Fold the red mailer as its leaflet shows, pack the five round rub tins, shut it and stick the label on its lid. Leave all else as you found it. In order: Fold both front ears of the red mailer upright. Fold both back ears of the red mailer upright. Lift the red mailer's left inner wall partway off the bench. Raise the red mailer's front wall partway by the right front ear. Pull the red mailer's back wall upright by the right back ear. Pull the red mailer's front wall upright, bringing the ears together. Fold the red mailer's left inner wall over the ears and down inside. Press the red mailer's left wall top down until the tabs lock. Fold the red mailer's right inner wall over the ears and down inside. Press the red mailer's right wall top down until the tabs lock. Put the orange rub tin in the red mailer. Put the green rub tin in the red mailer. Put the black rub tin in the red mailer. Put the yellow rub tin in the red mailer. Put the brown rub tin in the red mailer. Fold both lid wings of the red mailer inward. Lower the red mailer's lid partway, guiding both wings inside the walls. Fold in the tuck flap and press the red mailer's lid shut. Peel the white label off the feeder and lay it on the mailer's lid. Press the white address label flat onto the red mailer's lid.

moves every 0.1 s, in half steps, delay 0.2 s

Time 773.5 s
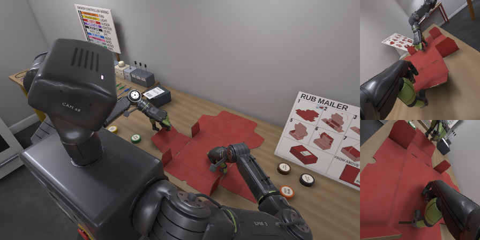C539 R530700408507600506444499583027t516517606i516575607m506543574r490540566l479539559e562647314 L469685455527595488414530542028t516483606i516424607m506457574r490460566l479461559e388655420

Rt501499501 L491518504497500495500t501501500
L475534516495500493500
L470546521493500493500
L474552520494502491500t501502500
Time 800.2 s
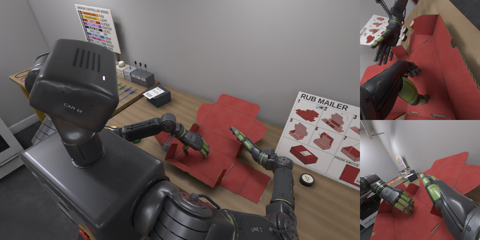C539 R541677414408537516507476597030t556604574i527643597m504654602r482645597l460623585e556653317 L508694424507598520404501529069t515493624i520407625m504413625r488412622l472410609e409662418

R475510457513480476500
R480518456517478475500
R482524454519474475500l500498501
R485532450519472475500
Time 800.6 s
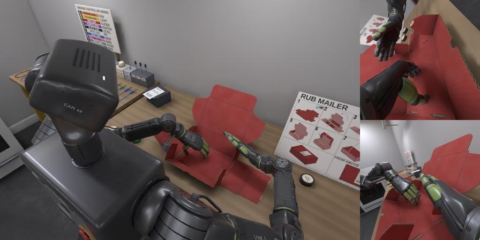C539 R537678404414551509490467594030t555604574i527644597m504654602r482645597l460625583e558654309 L508694424507598520404501529069t515493624i520407625m504413625r488412622l472410609e409662418

R488538453519472477500l499499501
R493540460518474479500
R495538473513480486500l499497503
R495532483505490495500e498502502
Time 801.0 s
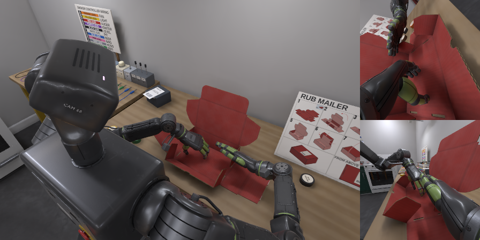C539 R534684395423564503468458585030t555604574i527644597m504654602r482645597l460624583e558654305 L508694424507598520404501529069t515493624i520407625m504413625r488412622l472410609e409662418

R496528491500496500500l499497503 L494516501
R500524500l498499501 L498508500
R500522502 L500492500
R500520500 L500472500t500501500i501506500m500499500
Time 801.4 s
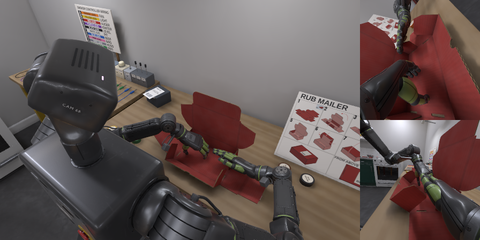C539 R534690391428569502457453577030t555604574i527644597m504654602r482645597l462624583e557655305 L507694424506598520404500528069t515493624i520406625m504413625r488412622l472410609e409661418

Rl496497504 L502462500i501506500
Rl495496505 L502476500i500502500
hold
Rl495495506
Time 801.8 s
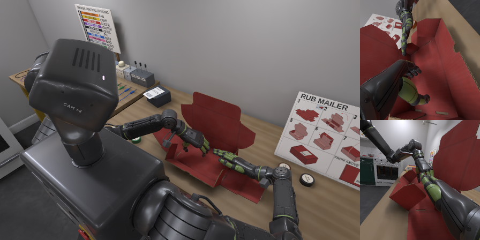C539 R534691391429570503456452576030t555604574i527644597m504654602r482645597l464626581e557655305 L508689424503598521404497528067t515494624i521413625m504412625r488412622l472410609e411660419

Rl494495506
Rl494494507
Rl493493507
Rl493492508 L502500502
Rl492493508 L501500504
Rl492492508
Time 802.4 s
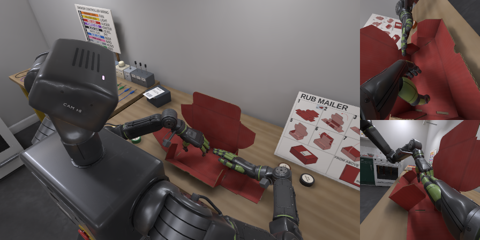C539 R534691391429570504456452576030t555604574i527644597m504654602r482645597l463624584e557655305 L508689424503598521404497528067t515494624i521412625m504412625r488412622l472410609e411660420

Rl492492507
Rl493493506
Rl493494505 L500494500t500493500i500506500m500506500r500505500l500505500
L500466500t500487500i500512500m500512500r500511500l500512500
Rl494495505 L498436502t500487500i500512500m500512500r500512500l500511500
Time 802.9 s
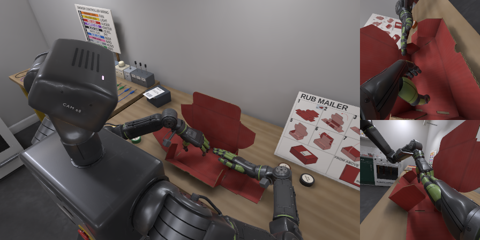C539 R534690391429571504456451575030t555604574i527644597m504654602r482645597l460621587e557655305 L508689425503598521404497528067t515494624i521412625m504412625r488412622l472410609e411660420

L484426499500504498500t500489500i500512500m500512500r500512500l500511500
Rl494494505 L470434498499510494500t500491500i500510500m500510500r500511500l500505500
R497524495482502507500l495492508 L454450497499514492500t500496500i500503500m500501500r500506500l500505500
Rl495490509 L442464495498516489500t500499500i500503500m500503500r500503500l500504500
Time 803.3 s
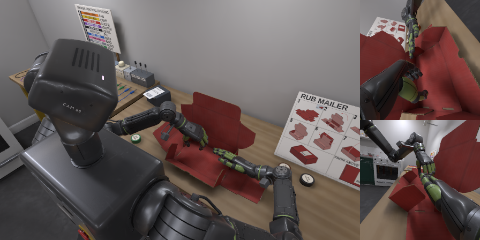C539 R534690392430571505456451575030t555604574i527644597m504654602r482645597l459624584e557655305 L506678424504598521404498529039t515480624i521426625m504426625r488425622l472424609e412656423

Rl494494505 L436474492498518489500t500498500i500502500m500502500
Rl494495503 L434480492498520489500t501488497i500508498m500505499
L434484494498520489500t500496500i500502500m500501500
Rl494496503 L438488495498518489500t500491498i500505499m500503499
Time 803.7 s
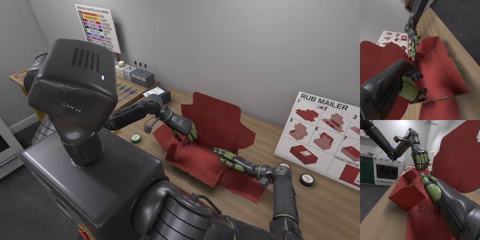C539 R534690392430571504455451575030t555604574i527644597m504654602r482645597l460621587e557655305 L495669423514597520408505540029t515476624i521432625m504431625r488432622l472429609e399653425

Rl495494505 L450506497500516490500t499505502i500497501m500499501
Rl495494505 L464524497499512494500
L482522501
hold
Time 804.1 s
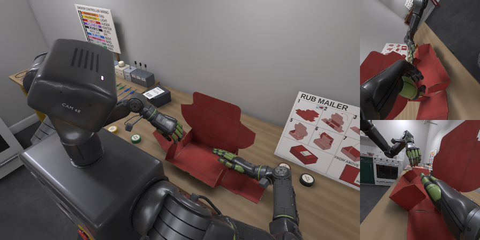C539 R534690391430571504456452575030t555604574i527644597m504654602r482645597l460622586e557655305 L482668421525595517416513552018t515468623i521436625m504434625r488432622l472430609e382650422

Lt500501500
Rl495496504 L502500500500500500500
L502500500
L502502500t500495500i500505500m500505500r500506500l500505500
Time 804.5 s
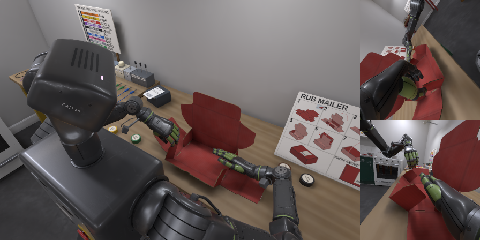C539 R534690391430571504456452576030t555604574i527644597m504654602r482645597l460621586e557655305 L479670421526595516417514554026t515473625i521433625m504432626r488432622l472430609e378650421

L502516500t501492498i500503499m500503499
Rl496495505 L502532500t500496500i500504500m500504500l500504500
L502540500t501493498i500504499m500502499
L502538500t500501500i500501500m500502500
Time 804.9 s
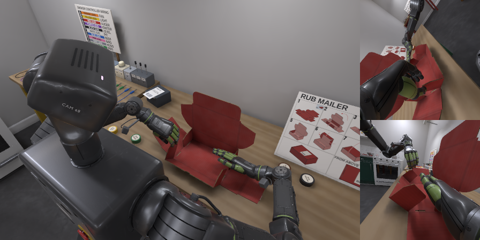C539 R534690391430571504456452576030t555604574i527644597m504654602r482645597l460622585e557655305 L479672421526595516417514554019t515469624i521436625m504436625r488436622l472434609e378650420

R498520498l495495505 L502524502
L500508500i500499501
Rl495495505 Lt500501501
Rl495495505
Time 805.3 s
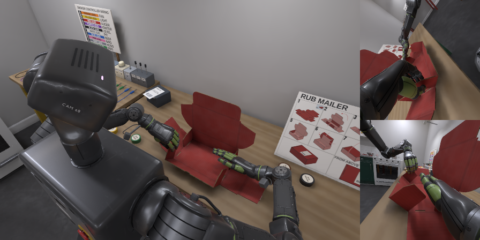C539 R534690391430571504456452576030t555604574i527644597m504654602r482645597l460623585e557655305 L480679421526595516417514554013t515466623i521439625m504438625r488438622l472435609e377652418

Lt500496500i500506500m500505500r500506500l500506500
L502500502t500495500
Rl495494506 Lt500495500i500506500m500505500r500506500l500506500
Lt500496500i500506500m500505500r500506500l501506500
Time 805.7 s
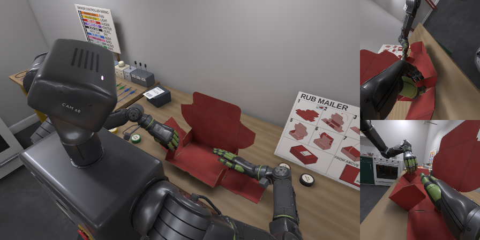C539 R534690391430571504456452576030t555604574i527644597m504654602r482645597l460624584e557655305 L479679421526595516417514554013t515467624i521439626m504439625r488439622l472437609e377652418

Lt500496500i500506500m500505500r500506500l501506500
Rl495494506 Lt500496500m500505500
Lt500496498i500504498m500500499r500505499l500505500
Lt501488495i500507497m500501498r500502499
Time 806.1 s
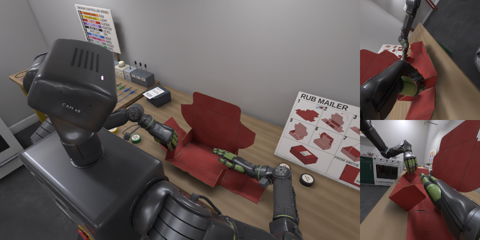C539 R534690391430571504456452576030t555604574i527644597m504654602r482645597l460624584e557655305 L479679421526595516417514554001t515463625i521446626m504446625r488447622l473445610e377652418

Lt502480492i499510496m500503498r500503499
Lt502479492i499510496
Li499511495
Lt502481492m501504498r501504498l500501500
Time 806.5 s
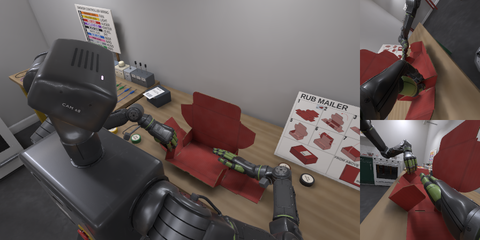C539 R534690391430571504456452576030t555604574i527644597m504654602r482645597l460624584e557655305 L479679421526595516417514554000t515461624i521448626m504448624r487449622l472450610e376652418

L504498501
L507498505498500502500
L514500513493500503500
L520504522491502506500
L527508529488502508500
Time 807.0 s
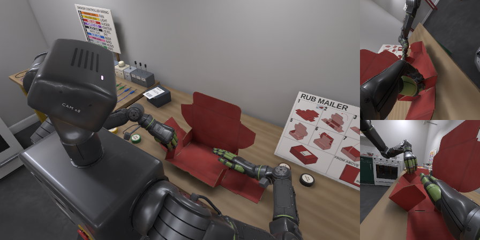C539 R534690391430571505456452576030t555604574i527644597m504654602r482645597l460624584e557655305 L480679422526595515417514554000t516461624i522448625m505448624r488449622l472451610e377652418

L528512534488502510500
L528518534488502510500
L524522533488500508500
L521526530488500508500
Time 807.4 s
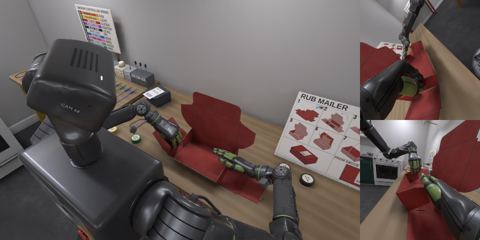C539 R534690391430571504456452576030t555604574i527644597m504654602r482645597l460624584e557655305 L484680426521598507417514555000t516461624i522448625m505448625r487448623l472451610e386653422

L516524523
L512520514497500504500t500482493i498511496m500505497r501505497
L506514509
L503510505
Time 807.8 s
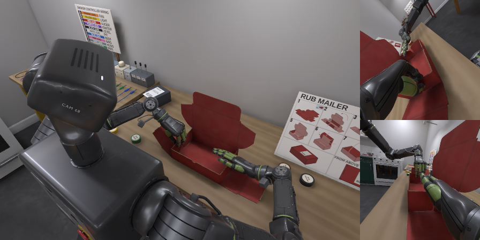C539 R534690391430571504456452576030t555604574i527644597m504654602r482645597l460624584e557655305 L488684432516599498417514554000t517460624i522448625m505447625r487448623l472451610e394653424

hold
hold
R502530502499498496500
R507540507513496484500
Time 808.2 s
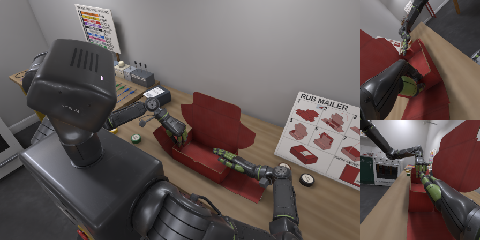C539 R534690391430571504456452576030t555604574i527644597m504654602r482645597l460624584e557655305 L489684432515599498417514554000t517460624i521448626m505447625r488448622l472451610e395654424

R508544510520496481500l495494505
R508542512520498479500
R510542514520498479500l496494504 Lt499483493
R510538514518496479500l497495504
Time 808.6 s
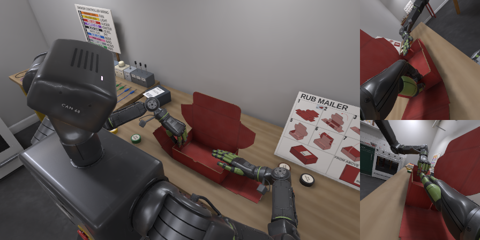C539 R536695393441579517446446565030t555604574i527644597m504654602r482645597l459622586e556656304 L489684432515599498417514554000t517460624i521448626m505447625r488448622l472451610e395654424

R507530507508498487500
Rt499499503l498498502
Rt499499504l498500501
R502526500t500498504l498500500
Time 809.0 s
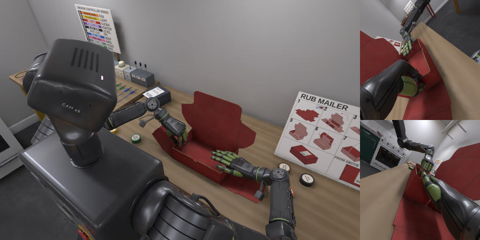C539 R538698396451583528438445556027t554606570i527644597m504654602r482645597l457618589e555658304 L489685433515599498417514554000t516460624i521448626m505447625r488448622l473452609e395654424

Rt501497505l499499501
Rt501497506l500498502
Rt498497506l500499501
Rt499496507l501498502
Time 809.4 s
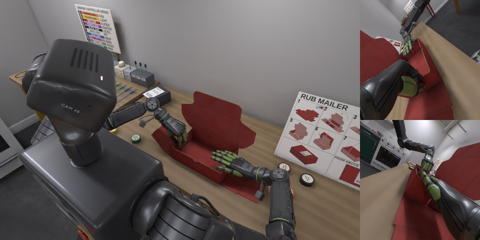C539 R538698396451583527438445556028t557606570i527644597m504654602r482645597l456620587e555658304 L489685433515599498417514554000t516460624i521448626m505447625r488448622l473452609e395654424

Rt497497508l501499502 Lt499487496i499508497r501504498l499499500
Rl502500501 Lt500496499i500503499m500502499r500501499
Rt496497508l502500501 L502506502t500501500i500499500m500499500r500499500l500499500
Rt497496508l502499501 Lt500503500i500496500m500496500r500497500l500498500
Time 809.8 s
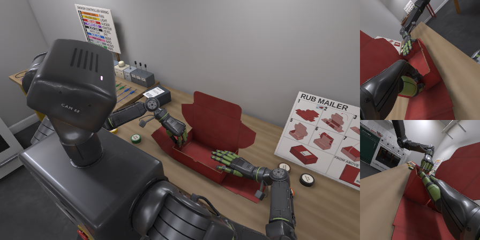C539 R538697396451583527438445556030t559604571i527644597m504654602r482645597l458621587e555658304 L489685433515599498417514554000t516461624i521448626m505447625r488448622l473452609e395654424

Rt498496507l501499501 Lt500504500i500492501m500495500r500496500l500496500
Rt497496508 Lt500516500i500484500m500485500r500480499l499475501
Rt497496508 Lt499513500m500488500r499477501l500474500
Rt496496508l499500500 Lt499508500m500491500r500484499l502480498
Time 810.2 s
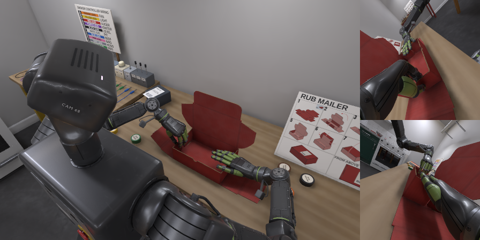C539 R538697396451583527438445556029t556604573i527644597m504654602r482645597l461622586e555658304 L489685433515599498417514554009t516465624i521441626m505442625r488444622l473448609e395654424

Li500497499r500498499l501492498
Lr500504499l499500500
Rt496497507 Lr500504500l498503501
L502498500r500503500
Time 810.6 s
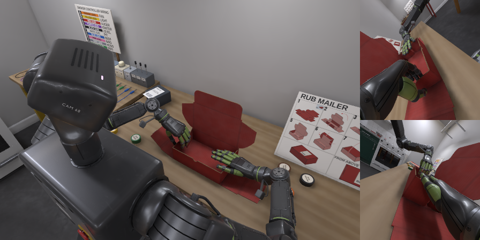C539 R538697396450583527439445556030t555604574i527644597m504654602r482645597l461623585e555657304 L489685433515599498417514554031t515476624i521430625m505431625r487426621l474424608e395654424

L502492502
Rt497497507 L502464509501502494500l500501500
Rl499500500 L501434516505504487500
L496422524505504485500
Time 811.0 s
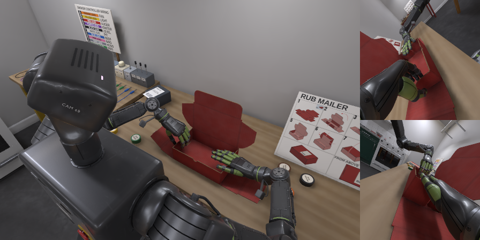C539 R538697396450583527439445556030t555604575i527644597m504654602r482645597l460623585e555657304 L489685433515599498417514554031t515476624i521430625m505431625r487429621l472427609e395654424

Rt498497506 L484426532503502486500
Rt498497506l500499501 L461440544500498488500
R498530498l501499501 L437456553496494487500
Rt499496506 L422470557494492489500
